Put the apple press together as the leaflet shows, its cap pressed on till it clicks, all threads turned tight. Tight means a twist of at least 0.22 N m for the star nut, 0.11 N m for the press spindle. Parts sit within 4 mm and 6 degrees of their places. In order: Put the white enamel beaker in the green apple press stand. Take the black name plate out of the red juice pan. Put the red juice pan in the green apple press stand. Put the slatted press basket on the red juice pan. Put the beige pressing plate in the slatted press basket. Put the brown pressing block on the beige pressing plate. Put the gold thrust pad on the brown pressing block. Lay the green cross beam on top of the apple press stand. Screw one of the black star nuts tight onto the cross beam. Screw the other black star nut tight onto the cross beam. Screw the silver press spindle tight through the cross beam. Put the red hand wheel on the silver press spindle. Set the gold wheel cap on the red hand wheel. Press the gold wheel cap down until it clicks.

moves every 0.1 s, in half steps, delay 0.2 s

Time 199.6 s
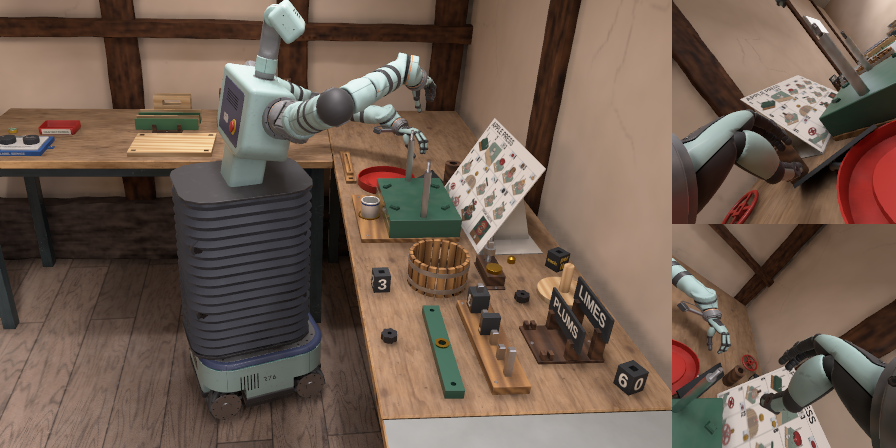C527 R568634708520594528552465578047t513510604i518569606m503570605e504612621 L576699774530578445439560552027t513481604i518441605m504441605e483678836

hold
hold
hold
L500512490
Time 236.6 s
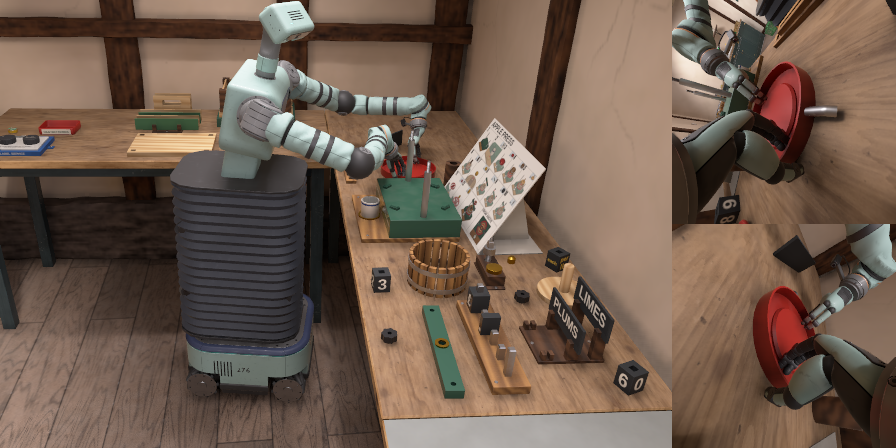C527 R560719765529595487542500591029t513519604i517560605m504561605e520670678 L580719809528595487542500591030t513482605i517440606m504439605e509676843

Rt500501500i500498500m500497500 Lt500497500i500504500m500503500
Rt500504500i500496500m500495500 Lt500495500i500506500m500505500
Ri500496500m500495500 Lt500495500i500506500m500505500
Ri500496500m500495500 Lt500495500i500507500m500506500
Rt500503500i500496500m500495500 Lt500496500i500507500m500506500
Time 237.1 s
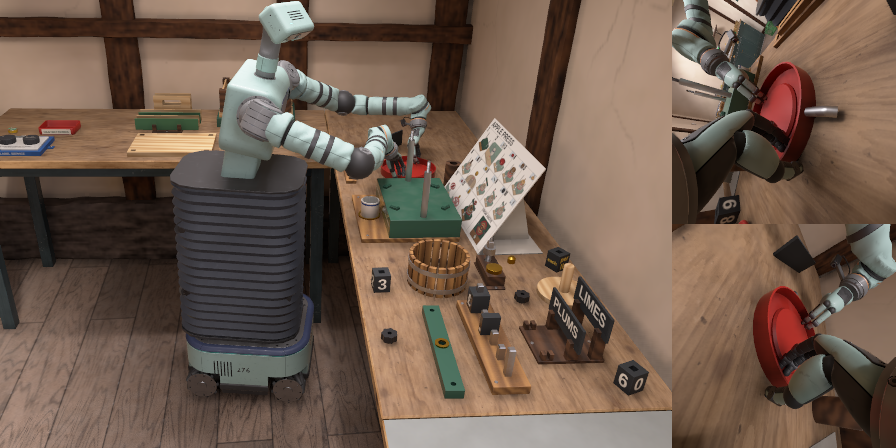C527 R560719765529595487542500591023t513522604i517558605m504557605e520670678 L580719809528595487542500591021t513478605i517445606m504443606e508676843

Ri500496500m500495500 Lt500496500i500507500m500506500
Rt500503500i500495500m500495500 Lt500495500i500507500m500506500
Rt500503500i500495500m500495500 Lt500495500i500507500m500506500
Rt500503500i500495500m500495500 Lt500495500i500506499m500506500
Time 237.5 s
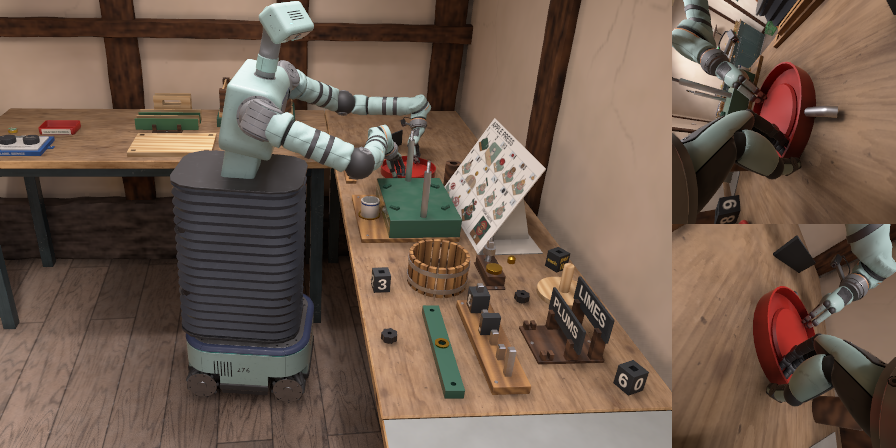C527 R560719765529595487542500591015t513524604i517553605m504551605e520670678 L580719809528595487542500591009t513473605i517452606m504450606e508676843

Rt500503500i500495500m500495500 Lt500495500m500506500
Rt500503500i500495500m500495500 Lt499495500
Rt500503501i500495500m500495500 Lt499497500m500502499
Rt500503501i500494500m500500499 Lt501489496i499509497m500505497
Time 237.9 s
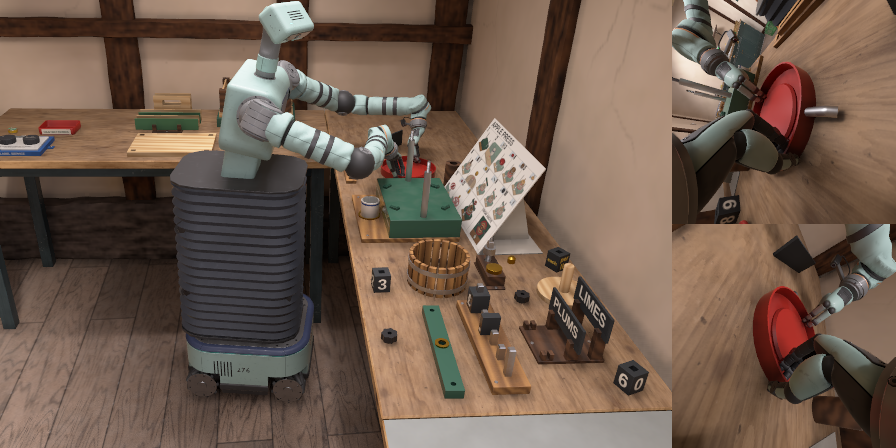C527 R560719765529595487542500591007t513527604i517548606m504546606e520670678 L580719809528595487542500591000t513468605i517456606m504455606e508676843

R498498499t499504500m500500499 Lt503479490i499516493m500509495
Rt499506499i500498499 Lt504472484i498521489m501512493
Rt500506500 Lt504473485
Rt501506498i500494498m500498499 Lm502511494
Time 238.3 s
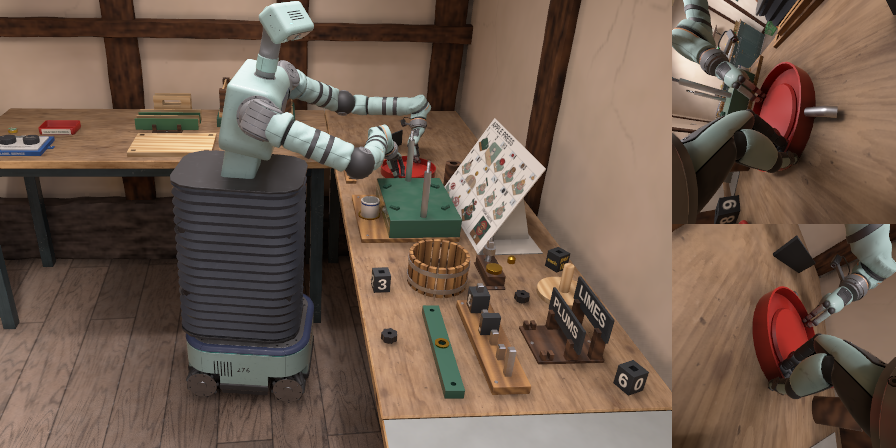C527 R560719765529595487542500591001t513531605i517544606m503545605e520670678 L580719809528595487542500591000t513466604i517458605m502456606e508677843

Rt502515493i499486494m500494497 Li498518490
Rt503524487i498479490m501490495
Rt503527486i498478489m501490495
R497496498t503526486
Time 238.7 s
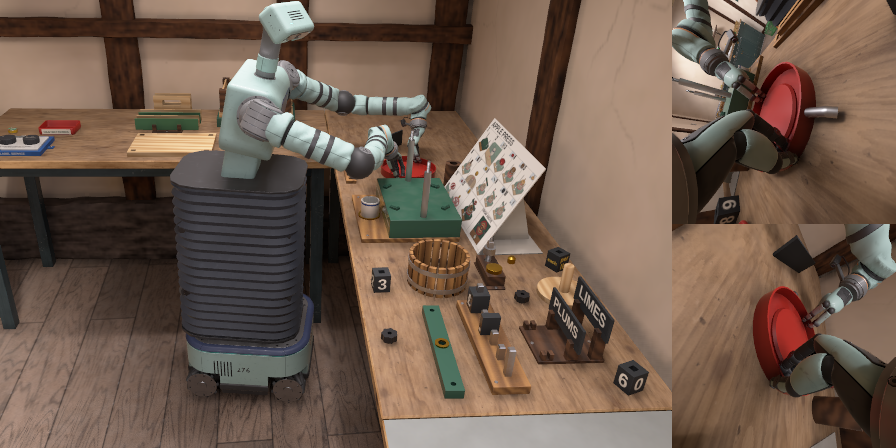C527 R560719765529595487542500591000t513534604i518543606m504544605e520670678 L580719809528595487542500591000t513467604i518458605m501457605e508677843

R497494498 L498492499
R497490498 L497488500
R497486498 L497484500
R497482498 L496482499
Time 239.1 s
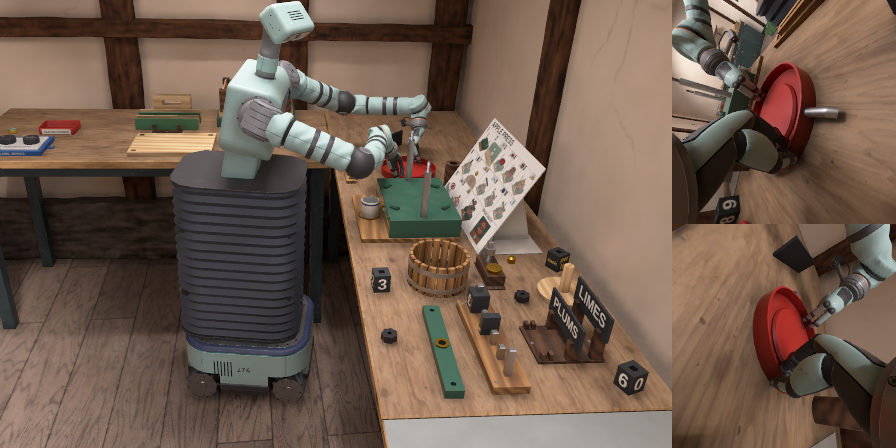C527 R560719765528595487542500591000t513534604i517543606m505544605e520670678 L580718809528595487542500591000t513466604i518458605m501457605e509676843

R497482498 L497482498
R497488498
L498492499
Rt503523489i498481490m499492496
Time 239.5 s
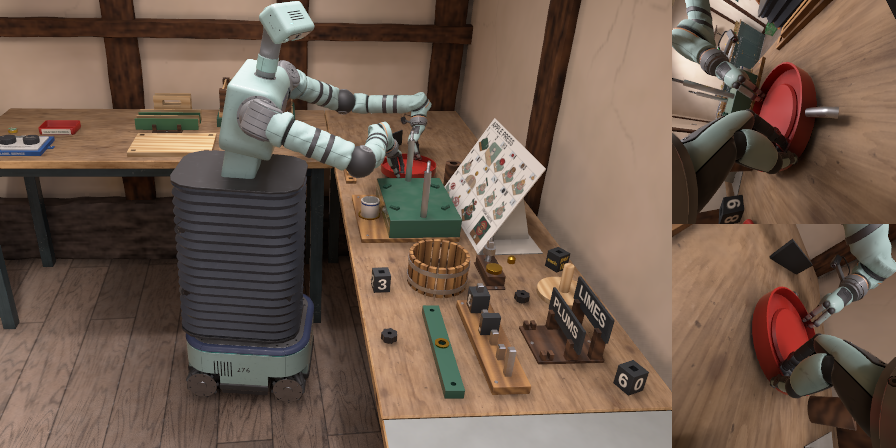C527 R560716765529595487542499591000t513534604i517543606m505544605e520669678 L580716809528595487542500591000t513467604i518458605m501457605e509675844

Rt503526487i498479489m499491495
R497492498 L496492499
R497474498 L496474499t503473486i498519490m503511493
R497454498t504527486m503492495 L497452500
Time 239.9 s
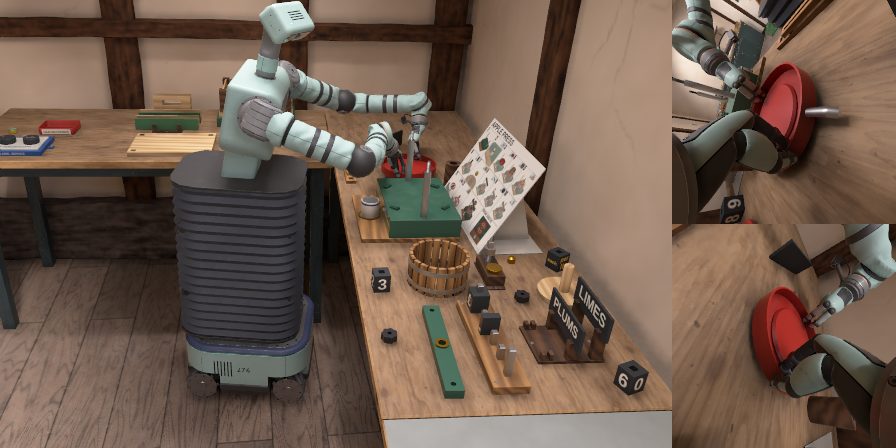C527 R560716765529595487542500591000t513534604i518542606m502543605e520669678 L580716809528595487542500591000t513466604i518458605m501457605e509675844

R498428496 L497428500
R498408496 L497408498m500510495
R496398495500498500500 L495396496
R497394490t502520491i498484492m499494497 L495392494500498500500
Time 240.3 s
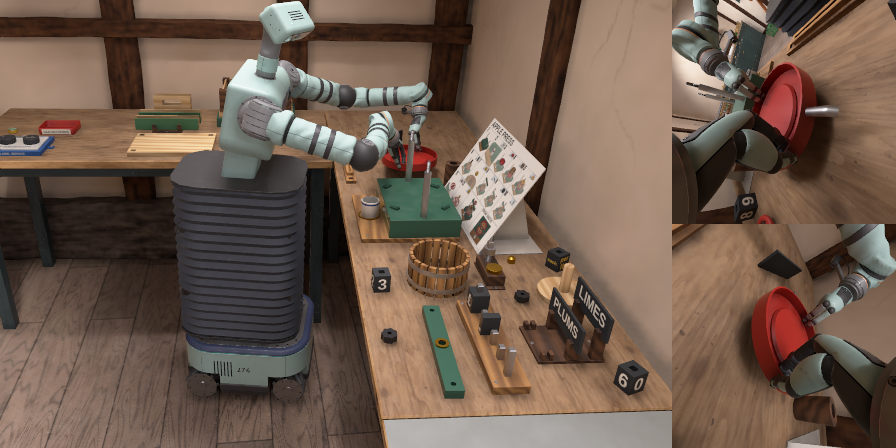C527 R560702765529595487542499591000t513534604i518542606m505543604e523661677 L580702809528595487542500591000t513466604i517458605m503457605e509669847

R498392489500496500500 L493392492500496500500m503512493
R501394486500494500500t502523489i498482491 L493392490500494500500
R501396478500492500500t503525487i497480490m500492496 L491392486500492500500
R503396472500490500500t503526486i497479489 L487394480500490500500m500510495
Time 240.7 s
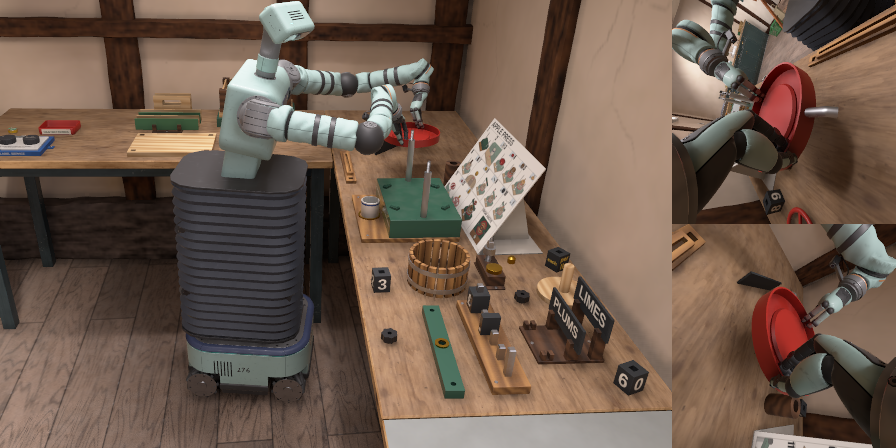C527 R560679763529595488539499592000t513534604i518543606m504544605e525647675 L580679808529595488540500592000t513466604i517458605m504457605e511657849

R505398464500488500500m500491495 L482398474500486500500
R508404456500484500500 L478402466500482500500
R510414443499476502500 L472410454500476500500
R514426431500472500500 L467422443500472500500
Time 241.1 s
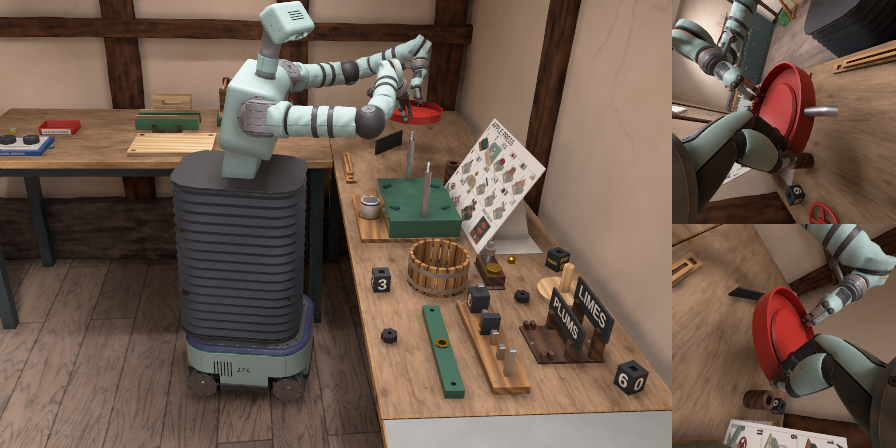C527 R562660757530595491531499595000t513534604i518543606m503544605e524637671 L577661803530595490532500595000t513466604i517458605m504456606e512649850

R517448423500468500500 L462446434500468500500
R520470420500466500500 L459468427499464502500
R520486420498466499500 L459484425499464502500
R520494423498464499500 L458492422498464499500
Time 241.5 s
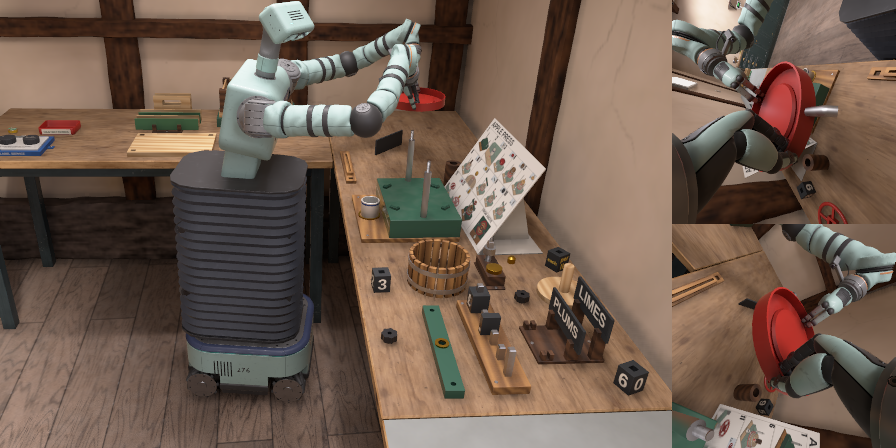C527 R565647742531595498509499600000t513534604i518543606m502544605e522633662 L570647791531595498510499600000t513466604i517458605m504457606e511641851

R520498426500464500500 L457494421498464499500
R519498427500466500500 L458496419500464500500
R517496430498466499500 L459496417500466500500
R517496438497468500500 L461496421497468500500
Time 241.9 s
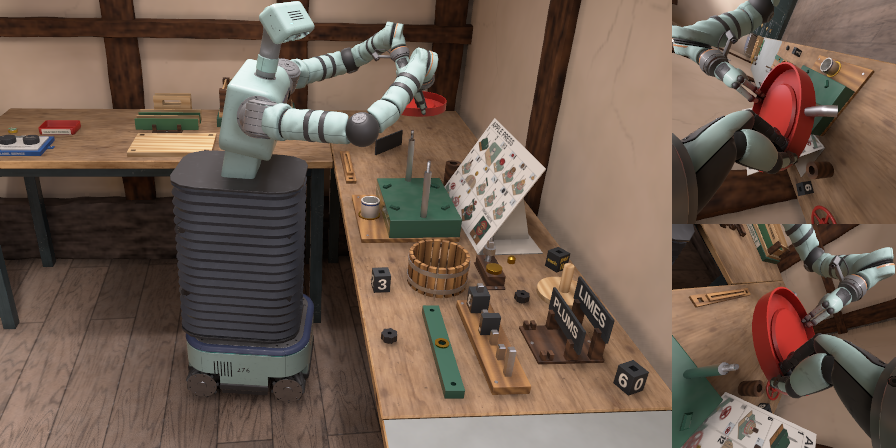C527 R571646724530595508478498598000t513534604i518543606m502544605e519637654 L561646772530595507479499598000t513466604i517458605m504456606e514636848

R513496452497476500500 L469496437497474500500
R508496466498484499500 L478494456500482500500
R502496484498492499500 L486494479500490500500
R498496496 L492496494
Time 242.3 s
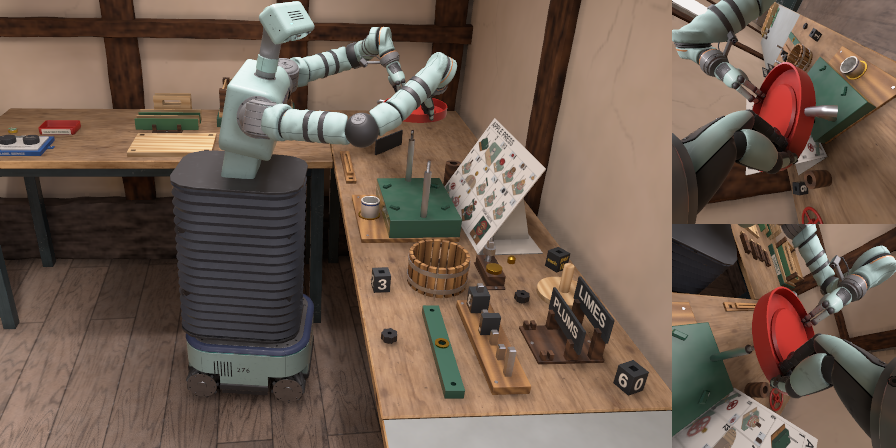C527 R575646713528595514459499591000t513534604i518543606m502544605e519636654 L555646758528595513460499592000t513466604i517458605m504456606e518630840

R497496500498500499500
hold
hold
B500496503
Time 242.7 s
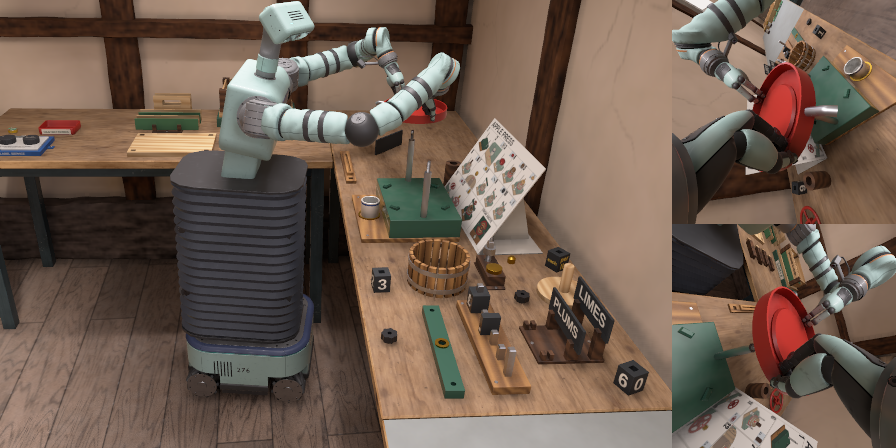C527 R575646713528595514458499591000t513534604i518543606m502544605e519636654 L554646757528595513459500591000t513466604i517458605m504456606e519629840

B499488508
B498480515
B498473521
Rt503525487i497478488m502490494 B498465526
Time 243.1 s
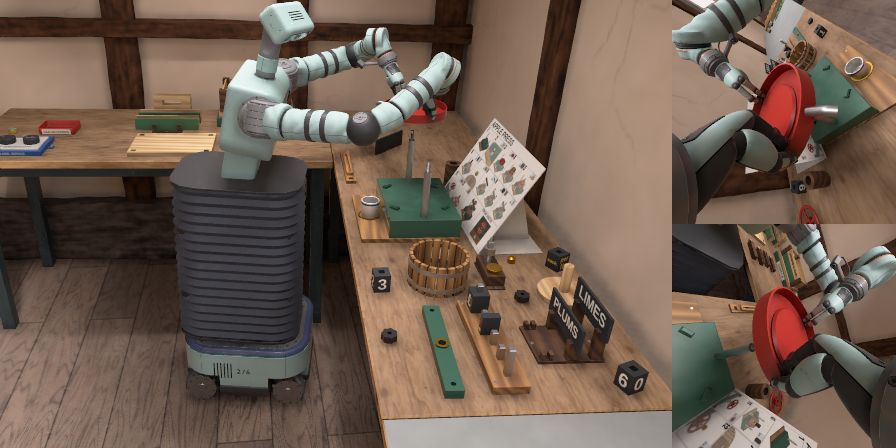C527 R575646713528595514455499589000t513534604i518543606m502544605e521636651 L554646756528595513456500590000t513466604i517458605m504456606e516629837

Lt504474486i498520489m500511493 B497458531
B497452536
B497446539
B497441543
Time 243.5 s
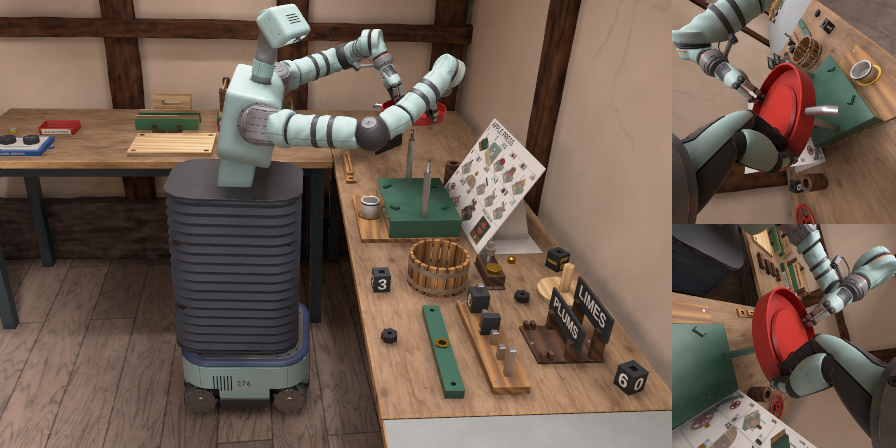C527 R575646708526595517447499585000t513533604i518542606m501544605e528636642 L550646749526595516448500586000t514466604i518458605m505457605e505629827

B497438546
B497434549
B497432551
B497431551
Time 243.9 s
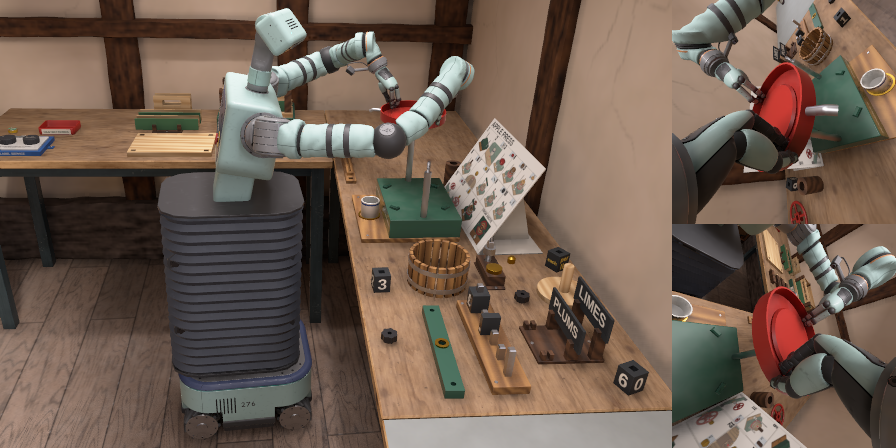C527 R577646701523595521435499576000t513533604i518542606m501544605e539636630 L546646738524595519437500577000t514466604i518458605m506457605e491629809

B497431551
B497432551
B497434550
B497436547
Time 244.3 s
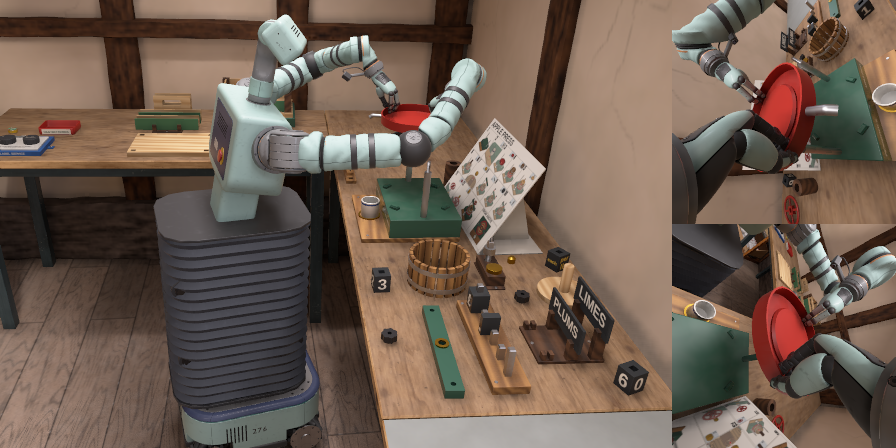C527 R580646695520595524425499567000t513534604i518542606m501544605e550636621 L544646728521595523426500568000t514466604i518458605m506457605e481629793

Rt502526487m503489493 B497440544
B497444541
B498450537
Rm500492496 B498456533
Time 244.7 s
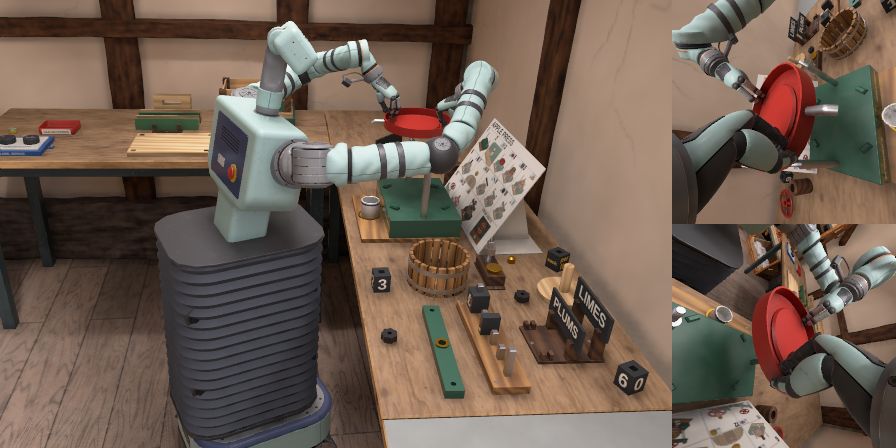C527 R585646688516595527416499554000t513534604i518542606m504543604e569636610 L544646715517595526417500555000t514466604i518458605m506457605e470629767

B497463528
B498470523
Rm502490495 B499477517
B499485511
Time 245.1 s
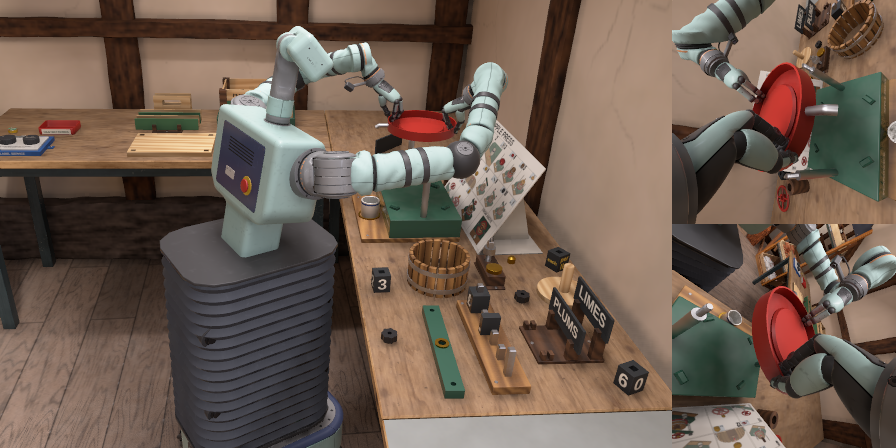C527 R588646685514595528411499546000t512534604i518542606m502544605e579636606 L545646708514595527412500548000t514466604i518458605m506457605e466629753

hold
Rm498494497
hold
hold
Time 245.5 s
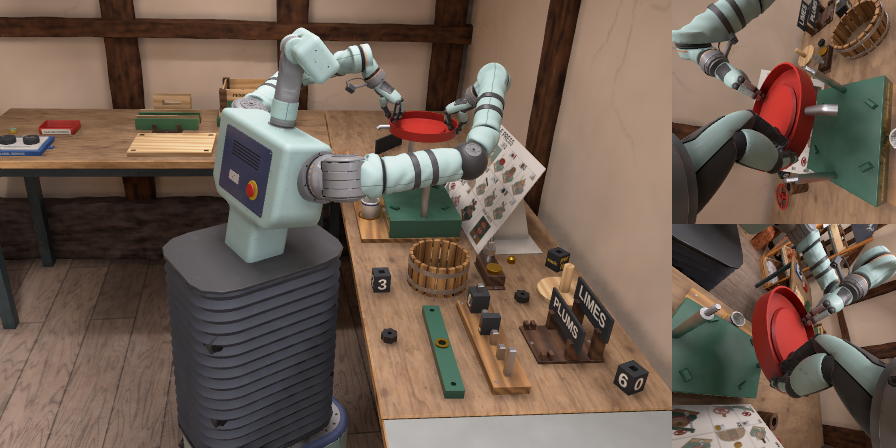C527 R588646685513595529411499545000t513534604i518542606m507543604e581636605 L545646707514595528411500546000t514466604i518458605m506456605e465629750

Rt503525487m499493496
hold
Rm500492495
hold
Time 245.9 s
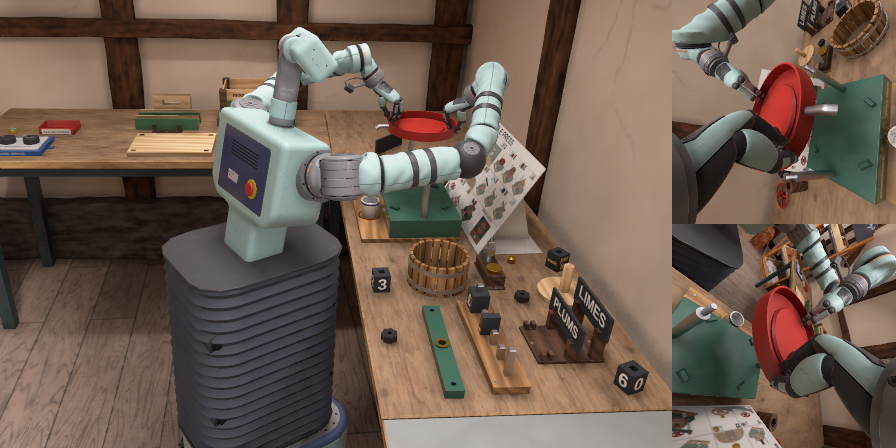C527 R588646685513595528411499545000t513534604i518542606m504543605e581636605 L545646708514595527411500546000t514466604i518458605m506457605e465629750

hold
R496508492 L498510496500502500500
R497526488500502500500 L499528492
R497552490 L499552492500502500500
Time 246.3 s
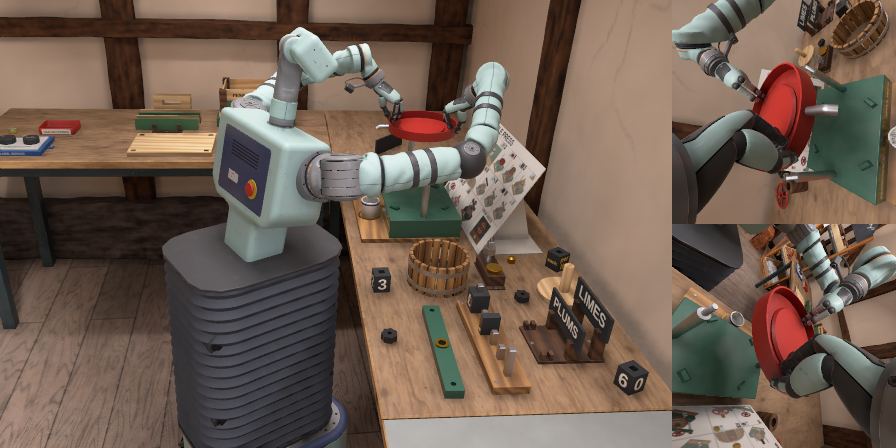C527 R588646685513595528411499545000t513534604i518542606m504543604e581636605 L545646707514595527411500546000t514466604i518458605m506457605e465629750

R498572493500502500500 L498572496
R497584498 L498584499t504474486m499510495
R496588499 L496590499
R496590499 L494592498
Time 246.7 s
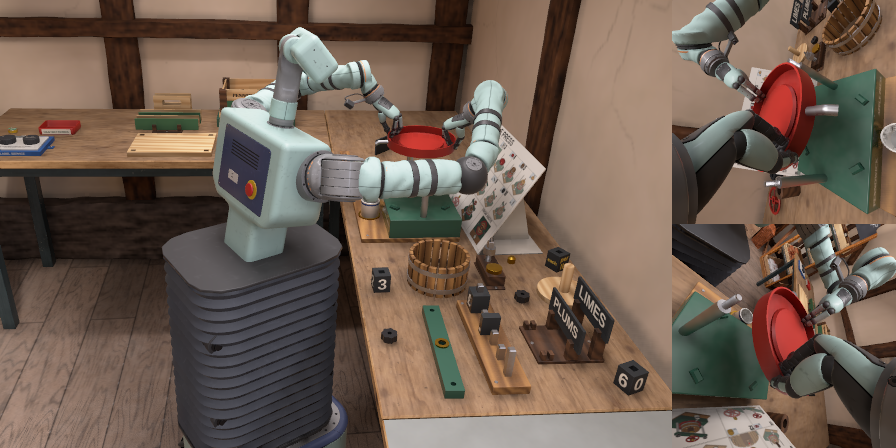C527 R588662683513595528411499546000t513534604i518542606m504543604e582648600 L545662706515595527412500547000t514466604i518458605m506457605e465640752

R497590498 L497590498
R497586498 L497586498
R497580498 L497580498
R497562498t504526487i498477487 L497564498e493554492
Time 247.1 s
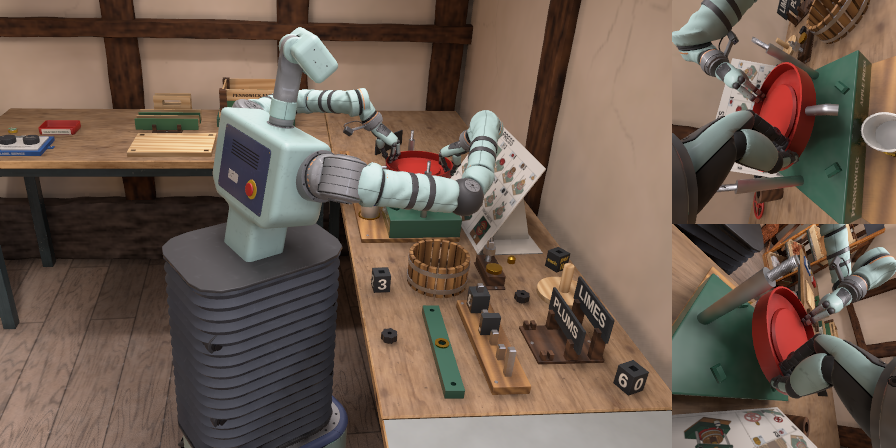C527 R588683683513595528411499546000t513534604i518542606m504543604e580660597 L545683706515595527412500547000t514466604i518458605m507457605e462653752

R496542499 L496544499
R496520499 L496522499t504474486m497511494
hold
hold
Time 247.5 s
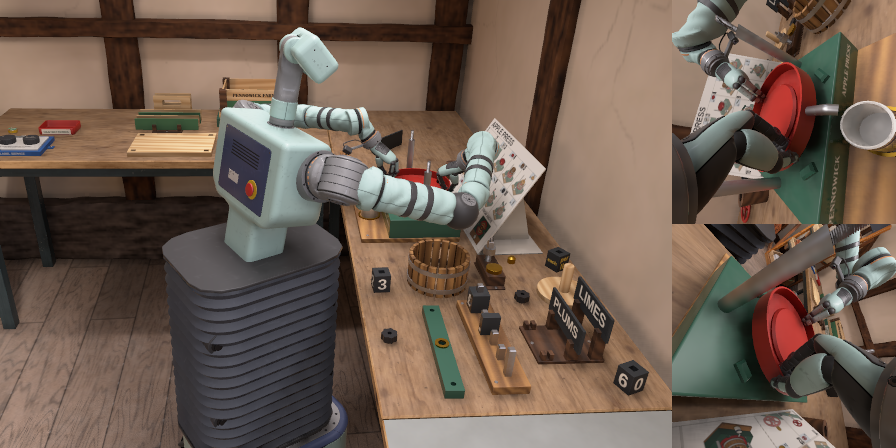C527 R588694684513595528411499546000t513534604i517542605m504543604e579667597 L545694706515595527412500547000t514466604i518458605m506457605e461661750

Lt505473486m501509495
R497496498500502500500 L497498500
R495506494500508500500 L499508504500506500500
R492516491500512500500 L500518507500512500500
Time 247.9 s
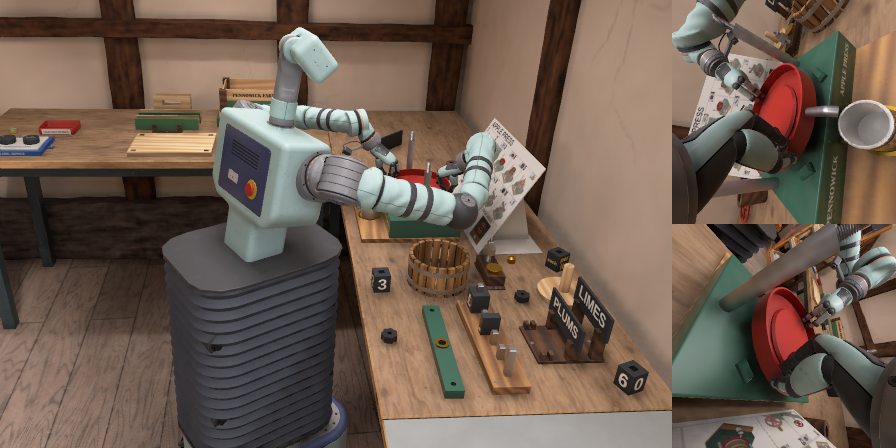C527 R588694683513595528411499546000t513533604i517542605m504543604e579667597 L545694706515595527412500547000t514466604i518458605m501457605e461661750

R493518492 L499518504
R496514495 L497514500
R497512498 L498512499
R498510499 L498510499
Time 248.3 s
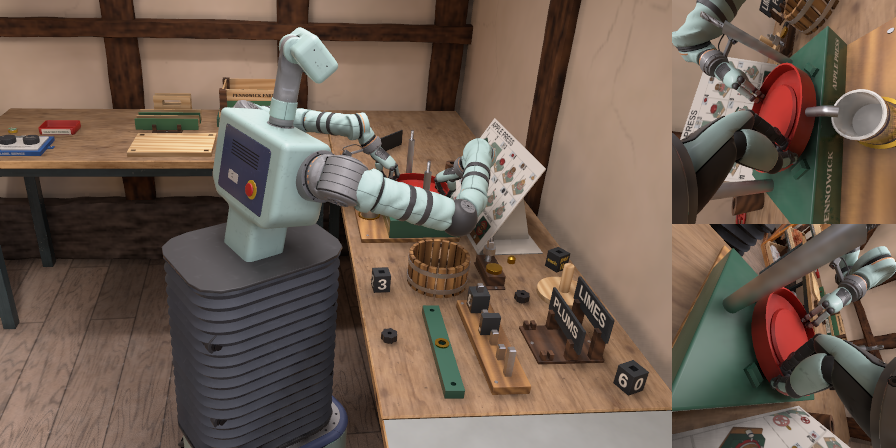C527 R587698682515595527414499551000t513533604i517542605m504543604e578669594 L545698707516595526415500552000t514466604i518458605m501457605e459663750

R498504499 L497504498
L497502500
hold
hold
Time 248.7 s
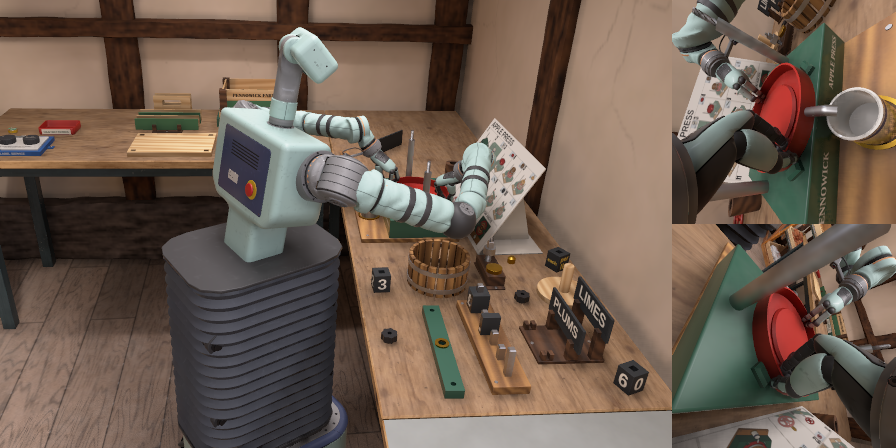C527 R587700682515595527414499551000t513533604i517542605m504543604e578671594 L545700707516595526415500552000t513466604i518458605m501457605e459665750

Rt502514494i499489495m500497498 Lt502486494i499510495m502505497
Rt500501500i500499500m500499500 L496498502t500501500i500501500m500501500
R497494500t500499500i500501500m500501500 L496496502i500499500m500499500
Rt501499500i502502500m500502500 Lt500502500i499499499m499499499
Rt501499500i501502500m500502500 L497496500t500503500i500498499m500498499
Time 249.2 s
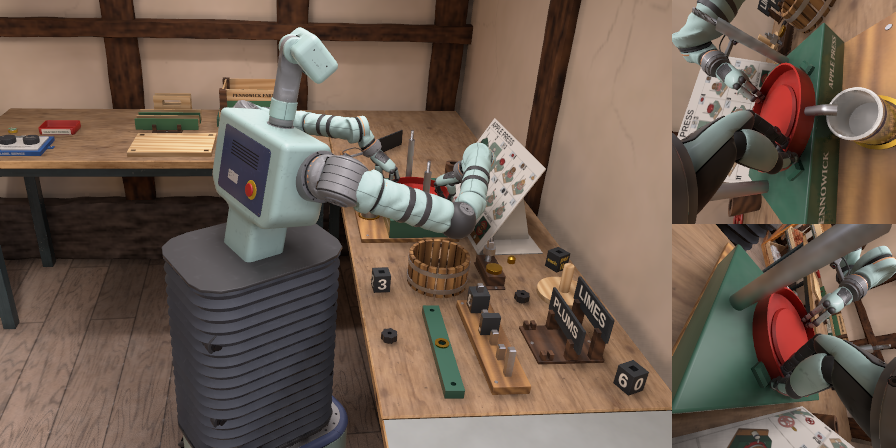C527 R587700682515595527414499551000t512531605i516543606m504544605e578671594 L545700707516595526415500552000t514467604i519456606m501455606e459665750

Rt500498500i501503500m500503500 Lt499504500i500495500m500498499
Rt500492499i501511500m500509500 Lt499511501i500489499m500491500
Rt500489500i501513500m500512501 Lt499517500i500483498m500488500
R498496499t500493500 Lt499516500i500485498m501490500
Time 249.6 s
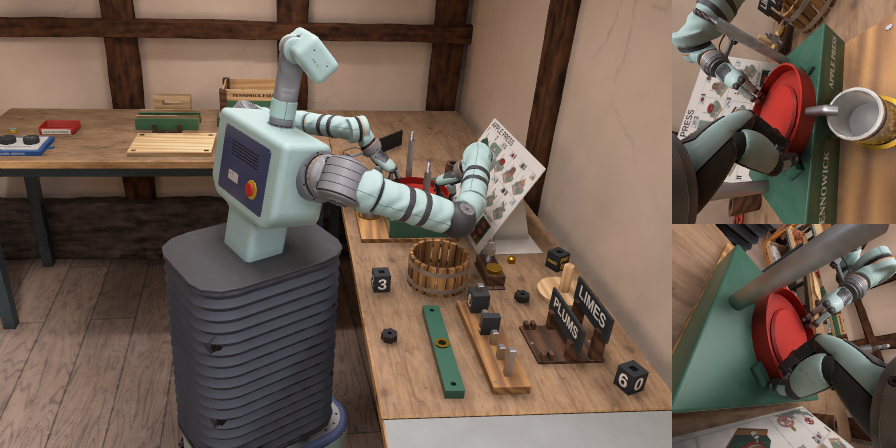C527 R587700682515595527414499551007t512528605i517547605m504548604e578671594 L545700707516595526415500552006t514470604i518453607m501452605e459665750

Lt499507500i500493499m502495500
L498498499t500499500
L497498500t500496500
Lt500496500m501500500
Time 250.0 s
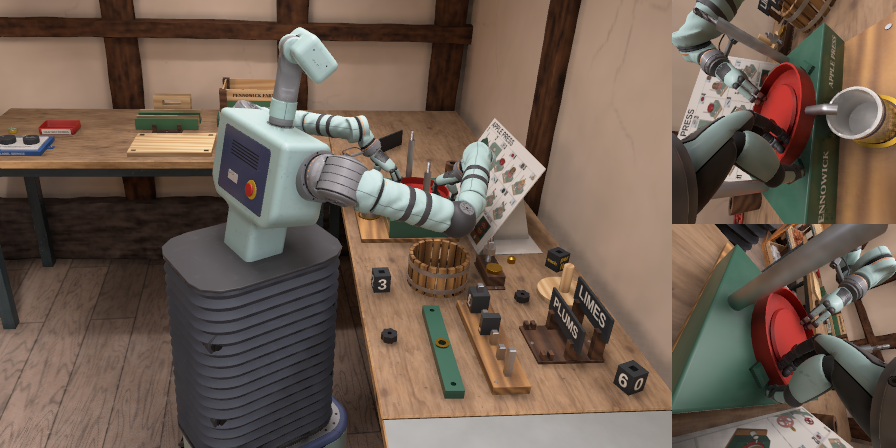C527 R587700682515595527414499551024t512521605i517558605m503557605e578671594 L545700707516595526415500552030t513484604i518440605m502442605e459665750

hold
hold
R498482499t500495500i500505500m500505500 L498482499t500505500i500495500m500494500
R498466499t500494500m500506500 L498466499
R497460498 L498460499
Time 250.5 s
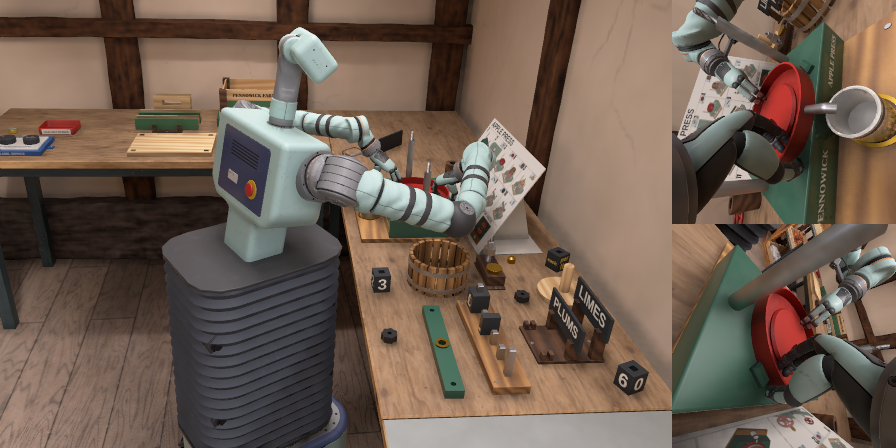C527 R587699682515595527414499551024t512521605i518558605m503558605e578670594 L545700708516595526415500552025t513480604i518441605m503442605e459664750

R497462498i500502500 L498462499
R498476499 L498476499
hold
hold
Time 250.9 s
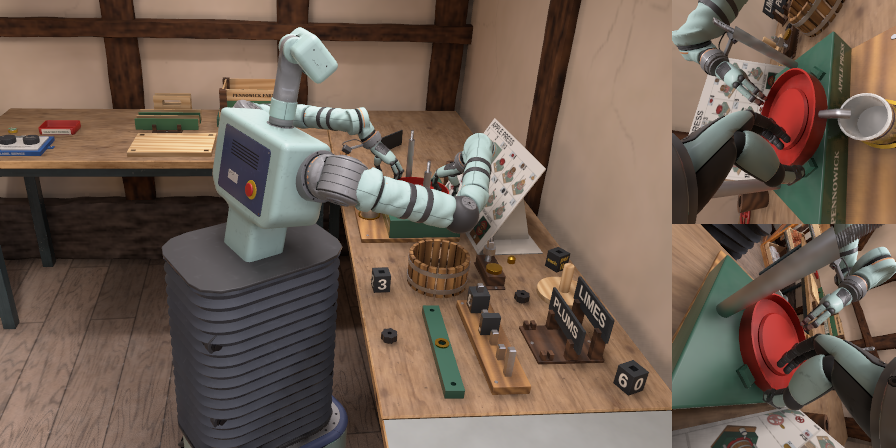C527 R587692682515595527414499551035t512515605i518563606m503563605e579666594 L545692708516595526415500552036t513484604i518436605m503436605e460659751

hold
hold
R496496499
hold
hold
